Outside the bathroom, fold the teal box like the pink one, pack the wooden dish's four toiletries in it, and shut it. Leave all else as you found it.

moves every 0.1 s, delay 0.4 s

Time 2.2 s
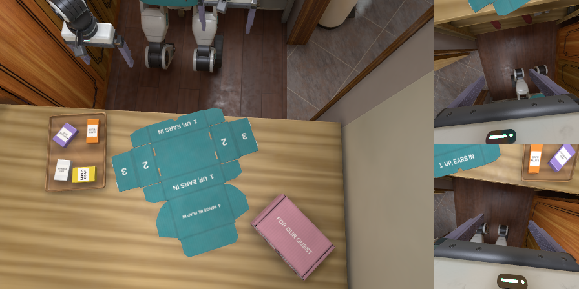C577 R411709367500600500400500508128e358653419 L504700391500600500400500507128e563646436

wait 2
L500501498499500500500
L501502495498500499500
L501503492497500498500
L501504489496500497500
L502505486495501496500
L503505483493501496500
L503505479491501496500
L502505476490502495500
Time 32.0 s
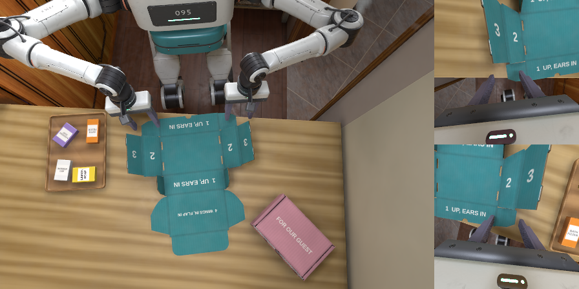C577 R436736321512598484401511489070e359667361 L515736329491598482401489490070e587678376

R498514495 L497514495
R498515495e501503498 L496515494
R501512496 L494511496
R507505499 L492505498
R510501501 L490501498
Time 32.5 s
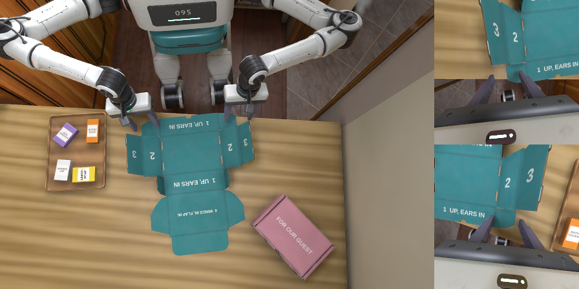C577 R436738320512598484401510490070e359668361 L515739328491598482401489489068e587679376

R511501501 L488501498
R508501501 L491501499
R505501501 L494501499
R505498501500500497500 L495498499499500503500e501497502
R505492501501500494500 L495493499499500506500
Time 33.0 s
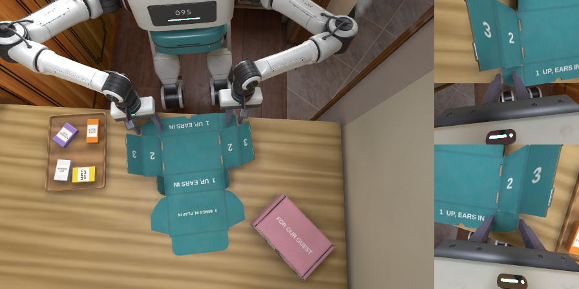C577 R439742319512598484401510490070e361668359 L511742327492598482401490489033e584680372

R506486501501499492500 L493487500499500508500
R507484501500499491500 L491485500499501510500
R510484501501500489500 L488485499498501511500
R515484502501500488500 L484485498498500513500
R520485502502500487500 L477486498498500514507
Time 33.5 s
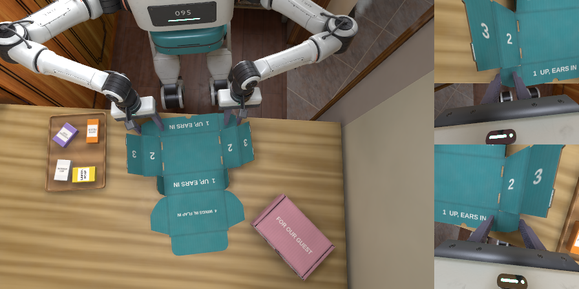C577 R439739319515598485401513490072e360668360 L510740326489598481402486489034e585679373

R527487503502500485507 L470489497498501516500
R533492504502500481500e494508503 L464494496498501519500
R538498505503499478500 L460503496499501521500
R538510505504499480500 L464516496500501517500
R533523504504499485500 L471527497501501510500
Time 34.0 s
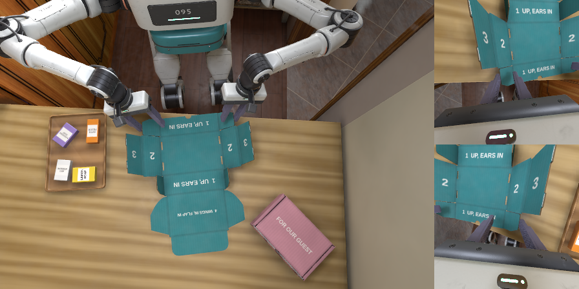C577 R443730319527595485404526491073e357669363 L506731326475594479405472489036e588680376

R525533503503499491500 L479535497502500505500
R520523500 L481519496
R512513503 L488512500
R506507501 L495507500
R500491500500500501500 L499497500500500499500
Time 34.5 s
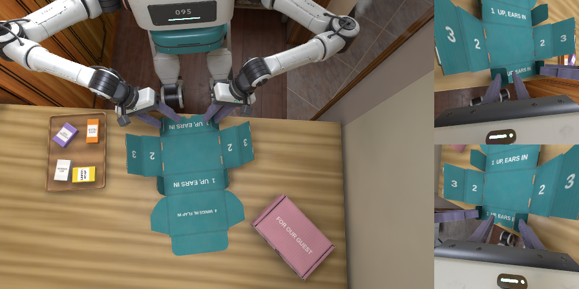C577 R459730321550586488414550491070e356672362 L489732324452585478415449491032e588685375

R496469499500500506500e508478500 L499486500500500497500
R494460495500503509500 L498479500500500495500e490481492
R494465490502508509500 L499477499500500495500e490479493
R494477484504513507500 L498477500500500495500
R494491479504516505500 L498477500501500495500
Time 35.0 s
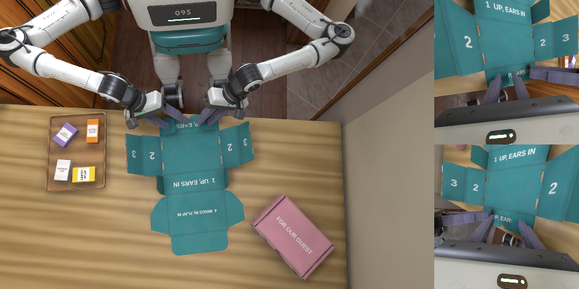C577 R462728321550586488413549491070e360672359 L485734324452585478415449491032e585686372

R495500478505518503500 L493481502500500494500
R495503478505518502500 L487487506499499494500
R495504478505518502500 L483494509497499494500
R496504478505519502500 L480500510497499495500
R496504478505519502500 L479505511497499495500
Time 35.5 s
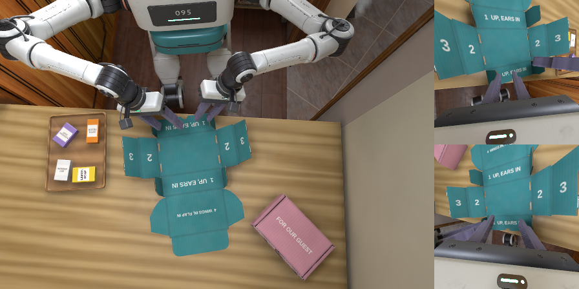C577 R459718313536592484409538516070e368662357 L483722324461589478410458491032e578676367

R495504478504518502500 L479506511497499495500
R495504478504518502500e516494495 L479506511497499496500
R496503479505518502500 L479506511497499496500
R496502479505518502500 L479507511497499495500
R496504479505518502500 L478508509496500495500
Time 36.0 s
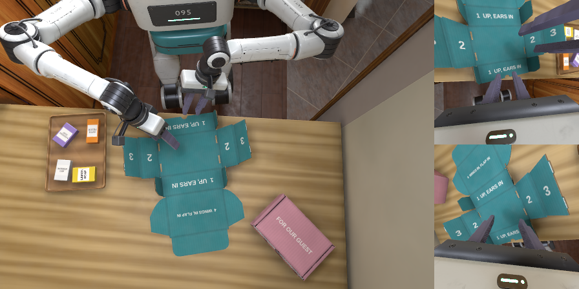C577 R457720302527595483418532547070e374660354 L474722329470591473406466490032e569670363

R495504479504518502500 L478509507496499496500
R496503479504518502500 L479510505497499496500
R496503479505518502500 L479511503497499495500
R496504479505518501500 L479513501497499495500
R496503479504518501500 L479513500497499496500e467496497
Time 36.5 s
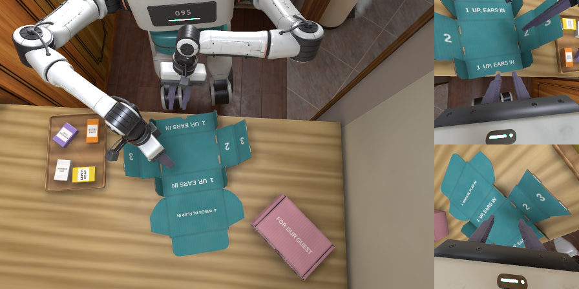C577 R454721290518597485438523575070e384659350 L462726335479592466404475491032e553665357

R496503479504518502500 L479513499497499496500
R496503479505518503500 L479513499497499496500
R496504479505518502500 L479514499497500496500
R497502484503514501500 L484511499497500497500
R498501492501507501500 L493505500
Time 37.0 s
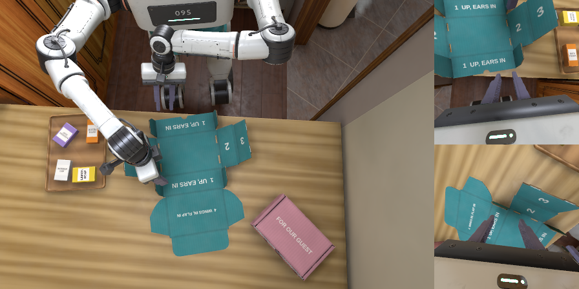C577 R452723278510599490470513595070e400662344 L449733336489591460402483490032e531662354

hold
L500499500500500500500
hold
hold
R499508499 L498500498500500500468
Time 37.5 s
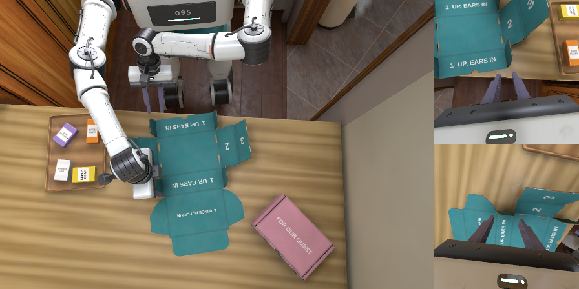C577 R450724271506600494490506599070e413667342 L443737335493590457401488489032e521663354

R499516498500499500500 L496500495500499500500
R498521498500498500500 L495501494500498500500
R498520499 L496501495
R498520499500499500500 L495500495500499500500
R498518499500498500500 L495500494500499500500
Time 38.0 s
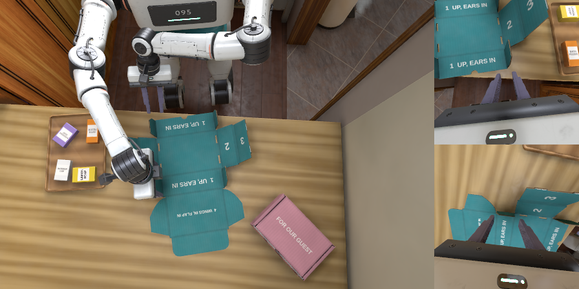C577 R450727271506600494489507599070e413668342 L442737335494590457401488489032e520663354

R498512502 L498500493
R498504505 L501500491
R499500507 L502500490
R500500508 L502499489499499500500
L503495487496499500500
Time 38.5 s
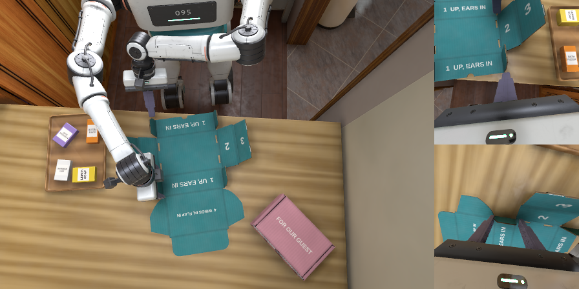C577 R449737270506600494486507599070e410672340 L440737332495590457402488487000e517664354

L504490484493499499500
R500502505502500500500 L506488480490498498500
L508487477488497498500
L511488473487497498500
R500503506 L512490470486498498500
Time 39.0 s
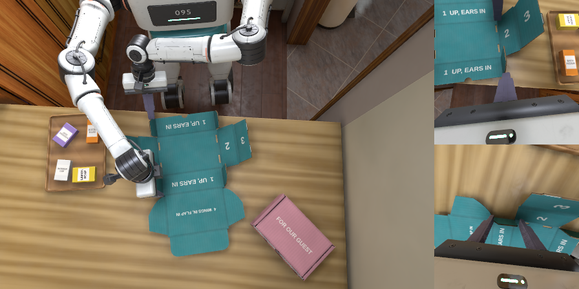C577 R449737272506599492486509599072e405670341 L440736329495589455402488487000e518664354

R500499508504500501500 L511494470487498498500
R500494510 L509498470488498497500
R500491513505499501500 L508502472489498497500
R498486511504500500500 L503500479491499499500
R499485516504500500500 L501498489494499500500
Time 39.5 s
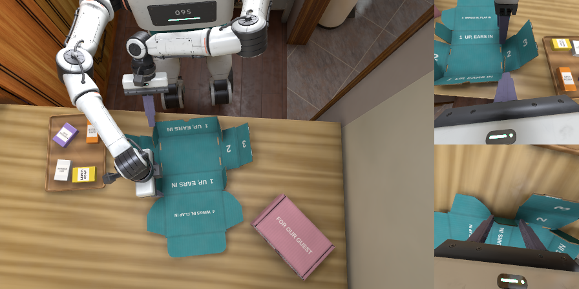C577 R448736272507599491487509599073e404670341 L443727319498578437402487487000e517658357

R499486521505500501500e494487505 L500499496498500500500
R499488525507500501500e495488505
R498491526507500501500
R498498523503500500500
R498503519497500500500
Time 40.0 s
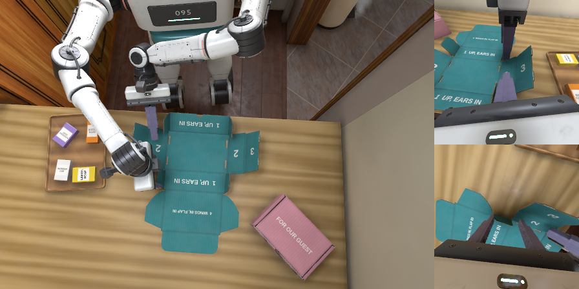C577 R448729281505600500486501599070e402665343 L445727308502568426402488486000e515658357

R499508513495500499500
R500509508496500499500
R500507504
hold
hold
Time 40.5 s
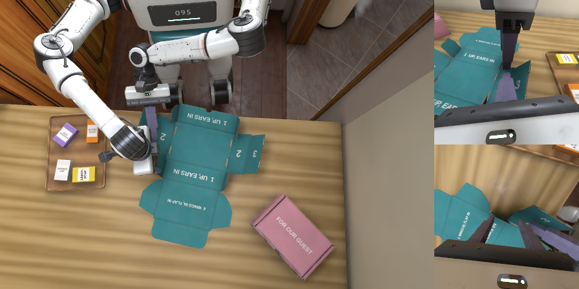C577 R447728291505600501486499599070e395661346 L445727308502568426402488486000e516658357

hold
R500490496 L516488499503504498540
R501481493 L532477499506508497540
R509479492500502499500 L544481498508511497540
R518483493500506499500 L548493498508512496540
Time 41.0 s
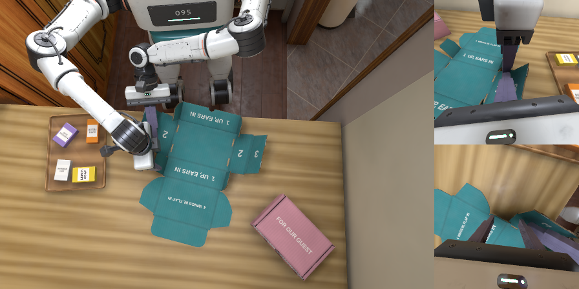C577 R447730293505600499487502599070e391660347 L445727308502568427402488486000e516658357

R529490494500510498500 L551503497508511496540
R535497497500512498500 L552509497508510496540
R527511501501513497500 L552511497508511496521
R516522506500513497500 L551511497508511496500
R507530510500512497500e488503500 L549515497508510496500
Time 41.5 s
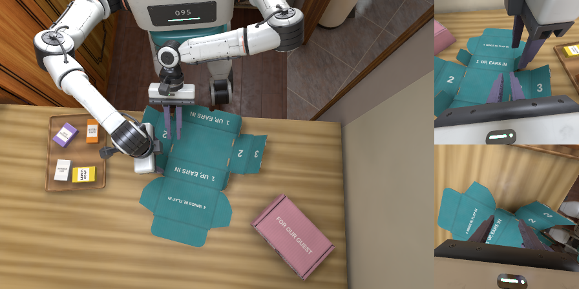C577 R453722289507600499493502600070e396659346 L465720307494576435400494503029e539654358

R503532511500511497500 L543521498507509496500
R500531509500510497500 L527530499504506498500
R500528508501508498500 L511536499502502499500e507514499
R500521504 L503531500
R500516501 L500521500500499499500
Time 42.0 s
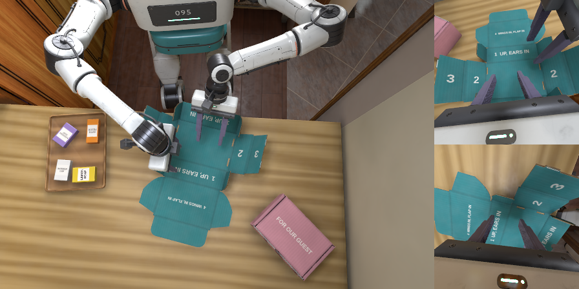C577 R463731292511599497516501599070e401660345 L493727305488585449402499522060e569661366

R499508494500495500500 L496511500500494500500
R498505488500489500500 L492505500500489500500
R498505484500487499500 L490505500501487500500
R498505485500486500500 L490505500501487500500
R498505484500486500500 L490505500501487500500
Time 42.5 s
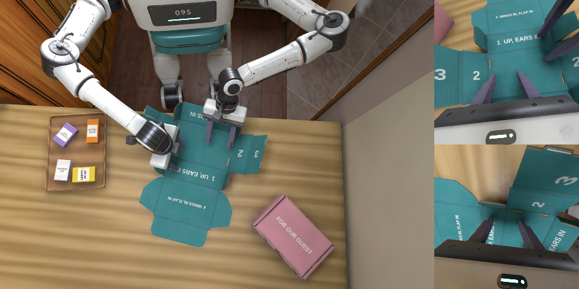C577 R463742294513599497525500597070e397664344 L498741305488586451403500524060e574668367

R498502484500487500500 L490505500501488500500
R499486484500491500500 L493506500501492500500
R500467485
R500455486
R496459485499500501500 L499507500
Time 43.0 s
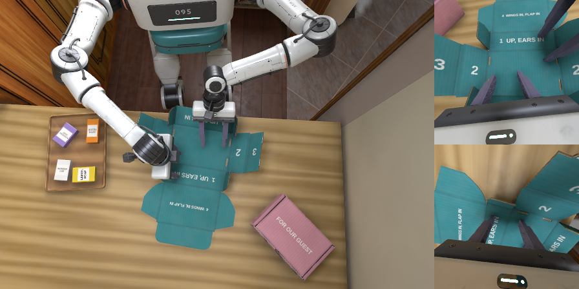C577 R462742286514599500500500600070e402670341 L493741305501586449400500499060e562666360

R482475482496500505500
R471493481493500508500
R477501487495500506500
R492501495498500502500
hold
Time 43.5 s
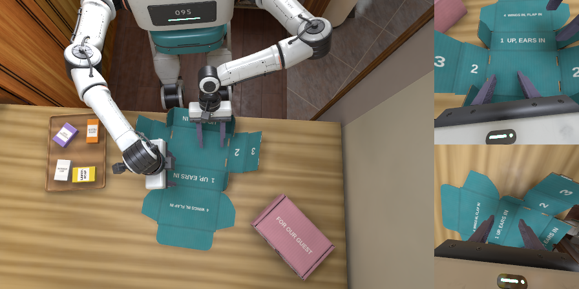C577 R460724279513599499496501600070e411666342 L492741305502586449400500497060e561666360

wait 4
R500502499
hold
hold
hold
R483499497496505496500e467489507
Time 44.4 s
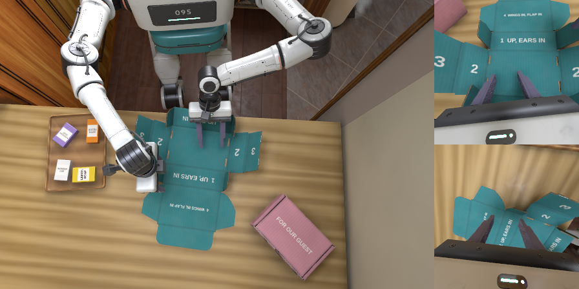C577 R453724275506600493496507600070e409665343 L492741305502586449400500497060e561666360

R466498497491509492500
R458498498490510490500
R465503498491509491500
R482516498494506494500
R501526498
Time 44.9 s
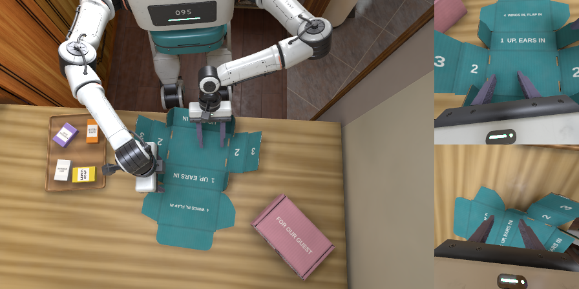C577 R451724274507599490499510600070e404663343 L492741305502586449400500497060e561666360

R517519496
R526506496
R528500496
R528502496
R526508495
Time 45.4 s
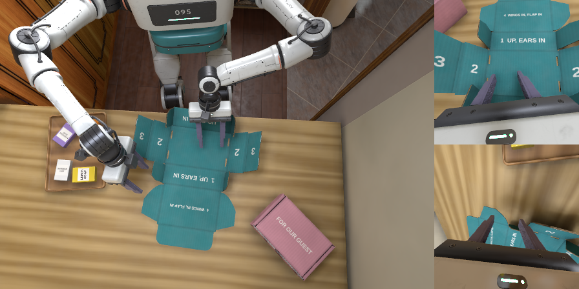C577 R438731274517595475514522596070e382663349 L492741305502586449400500497060e561666360

R524514496
R519518497
R514519497
R507513498
R502502499
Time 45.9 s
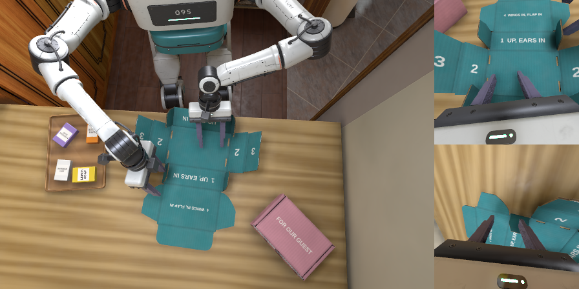C577 R453733271517595476514522597070e393665344 L492741305502586449400500497060e561666360

R501482502500501501500
R501465505501502504500e510479507
R498460510503501506500
R492469514507501506500
R483488518511501506500
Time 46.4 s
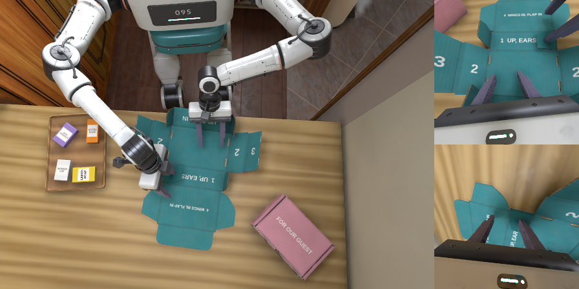C577 R458737271517596476514522597070e397666343 L492741305502586449400500497060e561666360

R478503520513501506500
R484507513509501504500
hold
hold
R500501500
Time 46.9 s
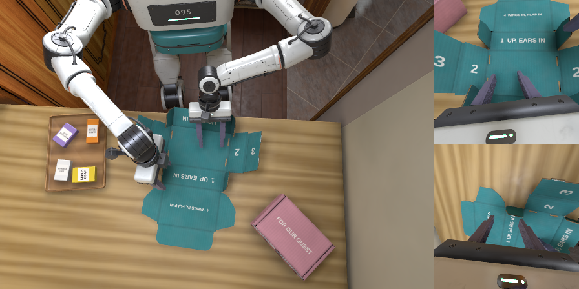C577 R453723279506599487514512598070e401659345 L492741305502586449400500497060e561666360

hold
hold
R501509499 L500509500
R501518499 L500511500
R501522499 L500513500
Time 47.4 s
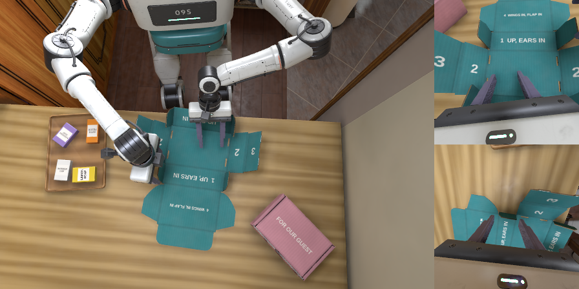C577 R450724281504600492514507599070e401660345 L492741305502586449400500497060e561666360

R501521499 L500515500
R501521500 L500516500
R501520500 L500518500
R501513504
R501505507
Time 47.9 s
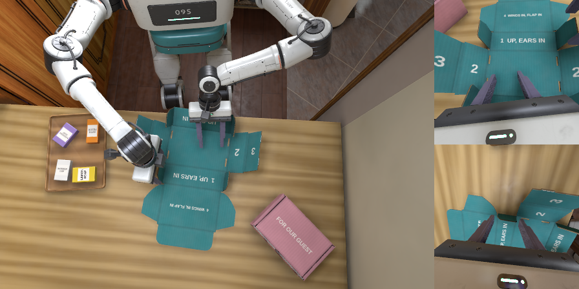C577 R451730281504600492515507599070e400662344 L492741305502586449400500497060e561666360

R502499509502500500500
R502496510
R503493511504500499500
R503492513505500499500
R503491516506499500500
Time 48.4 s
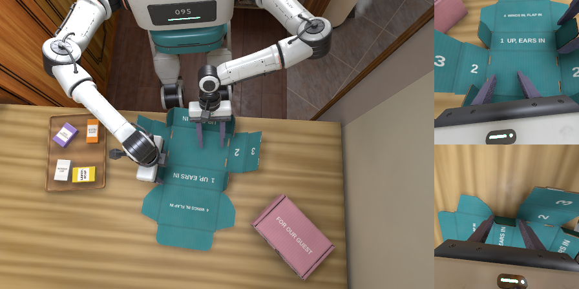C577 R451736283504599490515509598072e397663344 L492741305502585448400500497060e561666360

R504491519506499500500e500491504
R505492523507499499500
R505494525508500499500
R506498527508500499500
R506502527508499500500
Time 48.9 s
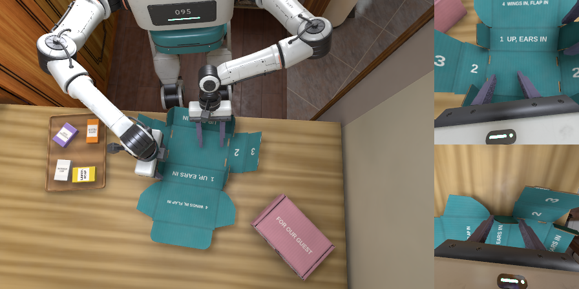C577 R451730288505600494515505599072e396660346 L492741305501586448400500497060e561666360

R505508525503499500500
R504511520499500500500
R501506505503500500500
R498500488508499500500
R496500478506499500500
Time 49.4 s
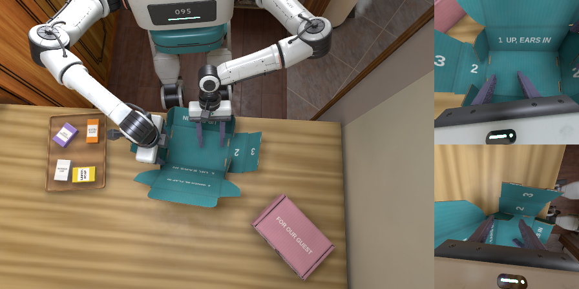C577 R454726300505600500515499599071e393656349 L492741305501585448400500497060e561666360

R496503475501500500500
R496505474497500500500
R496505476497500500500
R497503485498500500500
hold
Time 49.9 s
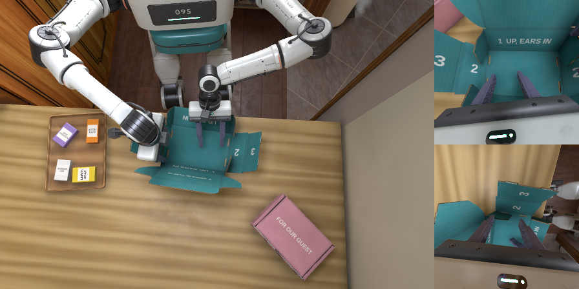C577 R454725298505600502514497599070e395657347 L492741305501585448400500497060e561666360

R500501497
hold
hold
hold
hold
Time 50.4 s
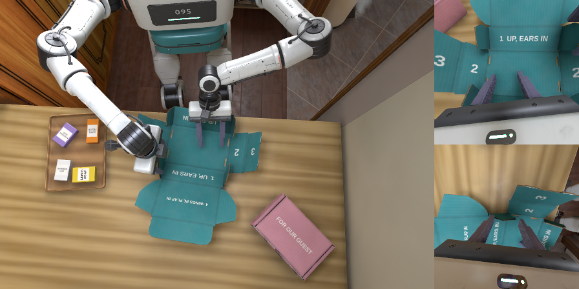C577 R452727290505600498515501599070e397660346 L492741305501586448400500497060e561666360

R501502498
R501503498
hold
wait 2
R500502497 L500511499502499500460
R499503496 L500501499502499500460
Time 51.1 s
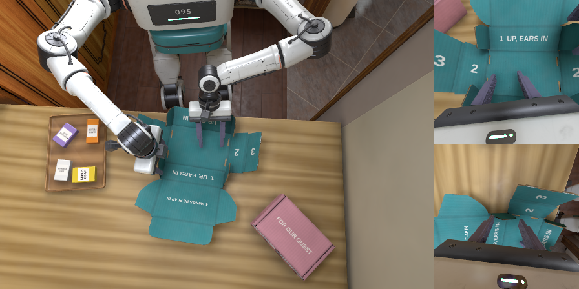C577 R452727289505600498515501599070e398660346 L492741305501586448400500497060e561666360

R499503497 L499487500502500501460
R499501498 L497471502501501502460
R499500499499501500500 L495459505499502502465
R499502499 L491459510499503502500e503480511
R499502498 L483470521499504503500e499482509
R499502498 L476482532499505503500
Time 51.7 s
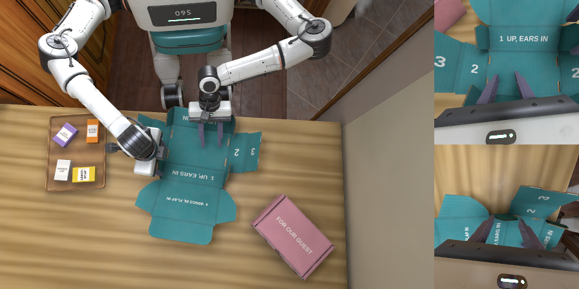C577 R452728288505600498515501599070e398660345 L492739305501587450400500498035e562665360

L472492537500505502500
R499502498 L471497539500504502500
R499502498 L470500537499504503500
R499502498499500501500 L470503534500504503500
R499502498e501496501 L471509528500504503500
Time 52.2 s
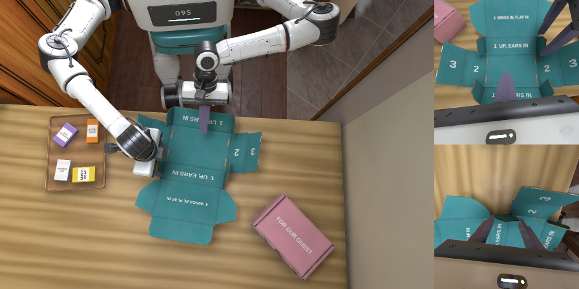C577 R451728288505600498515502599070e398661345 L483721316492585449400494505000e561655365

R499502499 L472515522500503502500
R500502499 L472518519500503502500
R499502498 L474517517500503502500
L484510510
R500501500500501500500 L495504503500501501500
